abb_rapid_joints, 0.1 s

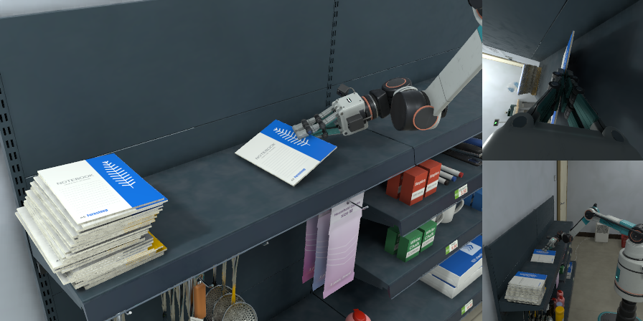R joints 31 80 140 71 92 -11, 798 -190 61, 47 82 -33, 0 -37 -93, 3. Torso joints 202. Camera 34 617 555, 69 -55 -46, -63 -78 0
MoveAbsJ [31.5,79.8,139.6,70.9,91.7,-11.4], vmax, fine, tool0;
g_MoveTo 3.1;
Set_torso [201.6];

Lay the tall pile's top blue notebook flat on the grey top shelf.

MoveAbsJ [31.6,80.4,139.4,70.4,91.7,-11.8], vmax, fine, tool0;
g_MoveTo 18.1;
